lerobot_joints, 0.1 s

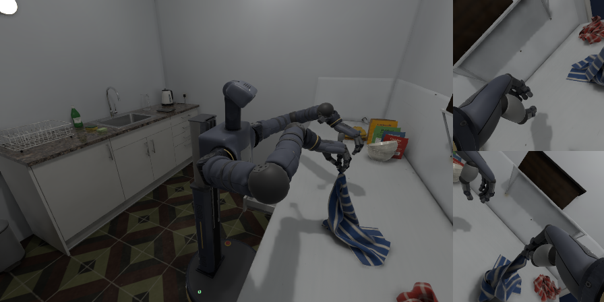R joints 113 36 -85 127 56 -77 77, 493 -24 1158, 42 12 -90, 84 33 43, 0, tips 12 50 121, 21 46 124, 2 56 128, -12 47 122, -28 49 110. L joints 97 62 -71 116 74 -73 39, 543 218 1128, 20 -6 -98, -93 29 -21, 22, tips 16 -30 123, 21 -67 125, 4 -68 125, -12 -69 122, -28 -71 109. Torso joints 651. Base. Camera 417 -806 1525, -41 82 -41, 90 44 -1
{"right_j1.pos": 113.3, "right_j2.pos": 36.4, "right_j3.pos": -85.1, "right_j4.pos": 127.2, "right_j5.pos": 55.5, "right_j6.pos": -76.6, "right_j7.pos": 76.6, "right_grip.pos": 0, "right_thumb_x.pos": 11.8, "right_thumb_y.pos": 49.8, "right_thumb_z.pos": 121.4, "right_index_x.pos": 20.8, "right_index_y.pos": 45.8, "right_index_z.pos": 123.9, "right_middle_x.pos": 1.6, "right_middle_y.pos": 56.2, "right_middle_z.pos": 127.9, "right_ring_x.pos": -12.5, "right_ring_y.pos": 47.0, "right_ring_z.pos": 122.0, "right_little_x.pos": -27.7, "right_little_y.pos": 49.0, "right_little_z.pos": 109.6, "left_j1.pos": 97.2, "left_j2.pos": 61.5, "left_j3.pos": -70.5, "left_j4.pos": 115.9, "left_j5.pos": 74.1, "left_j6.pos": -73.1, "left_j7.pos": 39.1, "left_grip.pos": 23, "left_thumb_x.pos": 15.5, "left_thumb_y.pos": -30.1, "left_thumb_z.pos": 123.2, "left_index_x.pos": 20.8, "left_index_y.pos": -66.5, "left_index_z.pos": 124.8, "left_middle_x.pos": 4.4, "left_middle_y.pos": -68.1, "left_middle_z.pos": 125.0, "left_ring_x.pos": -12.2, "left_ring_y.pos": -69.4, "left_ring_z.pos": 121.9, "left_little_x.pos": -27.7, "left_little_y.pos": -71.1, "left_little_z.pos": 109.0, "t1.pos": 650.8, "forward.pos": 0.0, "left.pos": 0.0, "turn_left.pos": 0.0}

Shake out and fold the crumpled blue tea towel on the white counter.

{"right_j1.pos": 111.5, "right_j2.pos": 35.4, "right_j3.pos": -86.1, "right_j4.pos": 129.3, "right_j5.pos": 55.1, "right_j6.pos": -75.2, "right_j7.pos": 77.1, "right_grip.pos": 0, "right_thumb_x.pos": 20.0, "right_thumb_y.pos": 80.1, "right_thumb_z.pos": 102.6, "right_index_x.pos": 18.8, "right_index_y.pos": 28.4, "right_index_z.pos": 114.7, "right_middle_x.pos": 4.9, "right_middle_y.pos": 39.5, "right_middle_z.pos": 119.1, "right_ring_x.pos": -12.5, "right_ring_y.pos": 47.0, "right_ring_z.pos": 122.0, "right_little_x.pos": -27.5, "right_little_y.pos": 49.9, "right_little_z.pos": 109.6, "left_j1.pos": 96.6, "left_j2.pos": 58.6, "left_j3.pos": -72.1, "left_j4.pos": 114.1, "left_j5.pos": 68.8, "left_j6.pos": -73.7, "left_j7.pos": 43.6, "left_grip.pos": 27, "left_thumb_x.pos": 14.7, "left_thumb_y.pos": -25.3, "left_thumb_z.pos": 124.8, "left_index_x.pos": 20.8, "left_index_y.pos": -68.0, "left_index_z.pos": 125.7, "left_middle_x.pos": 4.4, "left_middle_y.pos": -68.3, "left_middle_z.pos": 125.4, "left_ring_x.pos": -12.2, "left_ring_y.pos": -69.4, "left_ring_z.pos": 122.0, "left_little_x.pos": -27.7, "left_little_y.pos": -70.9, "left_little_z.pos": 109.0, "t1.pos": 650.7, "forward.pos": 0.0, "left.pos": 0.0, "turn_left.pos": 0.0}
